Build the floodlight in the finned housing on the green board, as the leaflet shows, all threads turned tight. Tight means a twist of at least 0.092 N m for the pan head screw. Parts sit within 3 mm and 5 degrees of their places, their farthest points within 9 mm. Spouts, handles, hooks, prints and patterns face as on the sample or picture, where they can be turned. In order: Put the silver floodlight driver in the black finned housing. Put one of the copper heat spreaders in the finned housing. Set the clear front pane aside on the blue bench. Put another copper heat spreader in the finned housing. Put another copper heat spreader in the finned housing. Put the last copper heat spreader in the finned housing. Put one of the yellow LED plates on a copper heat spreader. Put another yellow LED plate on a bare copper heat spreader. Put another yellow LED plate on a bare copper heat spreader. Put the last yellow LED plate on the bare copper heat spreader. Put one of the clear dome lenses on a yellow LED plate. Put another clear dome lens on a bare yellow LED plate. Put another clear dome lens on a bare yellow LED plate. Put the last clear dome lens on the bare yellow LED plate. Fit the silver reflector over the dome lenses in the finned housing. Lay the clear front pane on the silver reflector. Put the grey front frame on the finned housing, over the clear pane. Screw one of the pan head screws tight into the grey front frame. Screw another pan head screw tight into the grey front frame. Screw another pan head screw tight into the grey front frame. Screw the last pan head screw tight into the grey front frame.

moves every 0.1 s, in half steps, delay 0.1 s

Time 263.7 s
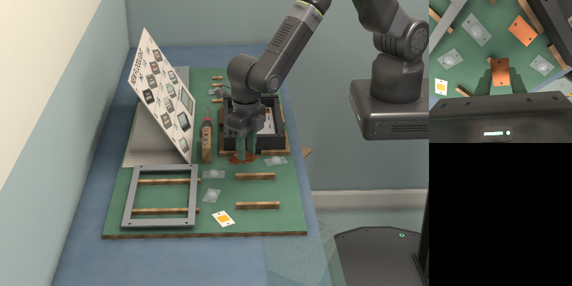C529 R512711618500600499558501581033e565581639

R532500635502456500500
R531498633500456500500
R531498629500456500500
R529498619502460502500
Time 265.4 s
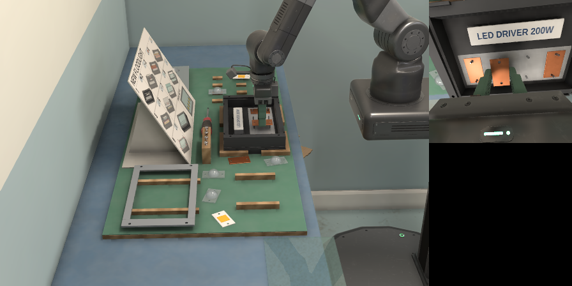C529 R524716671500600500500500600033e561573667

R500512500
R502512500
R502514502
R502512502
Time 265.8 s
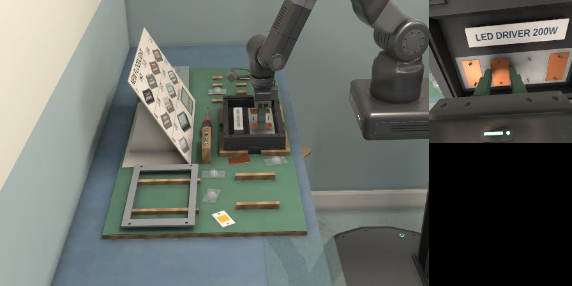C529 R524719671499600500500500600033e558574666

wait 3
R502500502500500500510
R502500502500500500507
hold
hold
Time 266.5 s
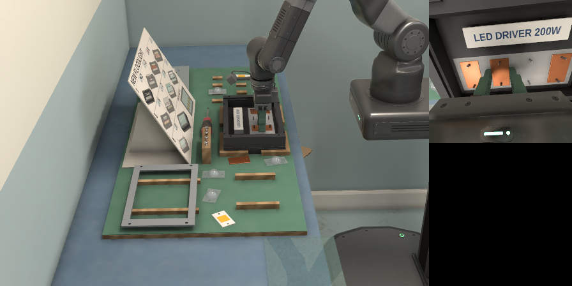C529 R524721671499600500500500600033e557576665

hold
hold
hold
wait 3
R500480500
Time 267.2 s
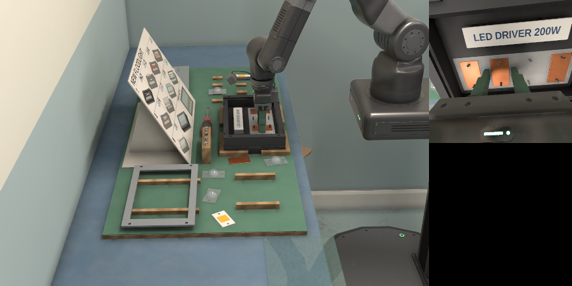C529 R524721671499600500500500600040e557576665

R500460500500502500500
R501438494500508500500
R496428487500514500500
R490448475500528500500
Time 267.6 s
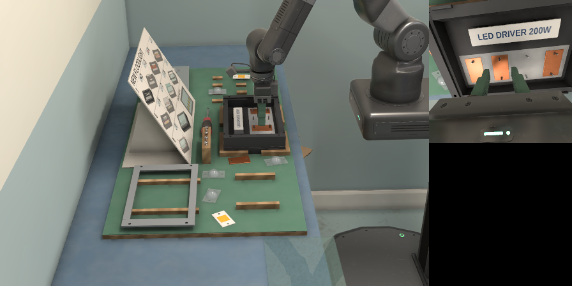C529 R524713670499600500503500600040e564570667

R483478462500544500530
R475492448500560500500
R470498436500572500500
R467500429498582500500
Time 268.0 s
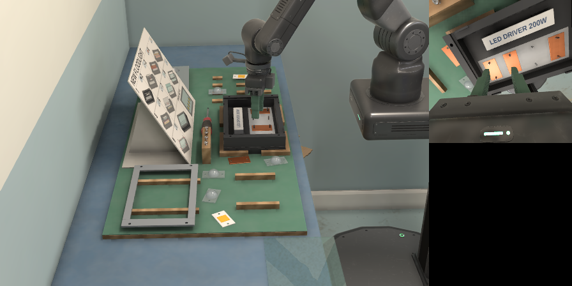C529 R520706662499600500534500594046e568568665

R467500427498586500500
R469500428498584500500
R470504432498578500500
R474522444498566500500
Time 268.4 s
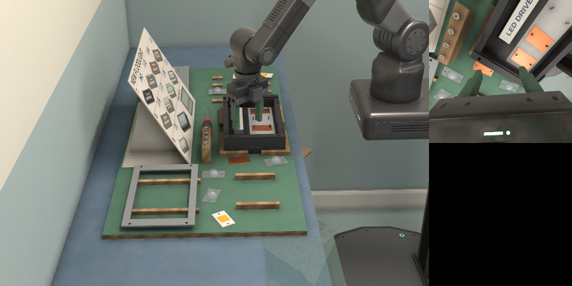C529 R512706646500600501583500556070e566572657

R481542459500552500500
R489548471500534500500
R495538485498520500500
R499520494498510500500
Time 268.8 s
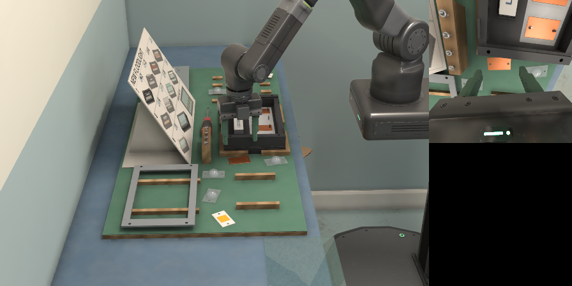C529 R507714636500600501598500519070e560580649

hold
hold
hold
R501518504
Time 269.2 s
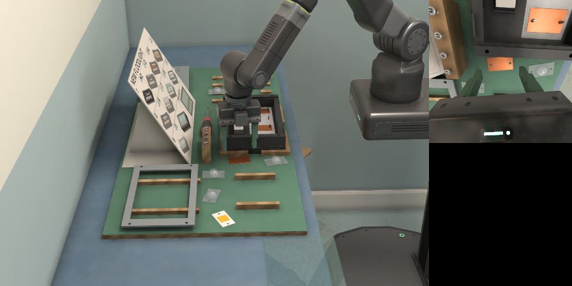C529 R507716635500600500599500514070e558582648

R501538506
R501542504
R501534504
R502522502
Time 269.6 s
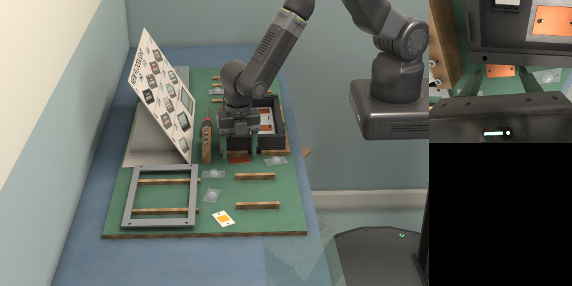C529 R507724635500600500599500514070e555586646

R502512502
hold
hold
R500500502500500500484
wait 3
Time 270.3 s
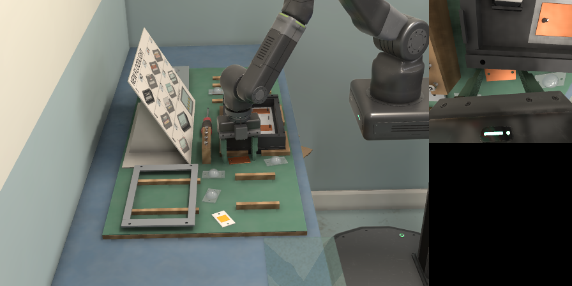C529 R507727635500600500599500514070e553588645

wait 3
R502500502500500500495
hold
hold
R502480502
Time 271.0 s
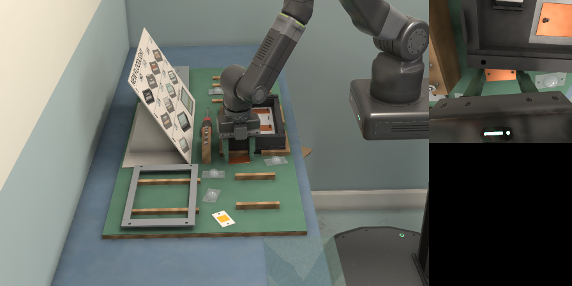C529 R506727635500600500599500514058e553588645

R502458502
R503432504
R503420504
R506438511500502500500
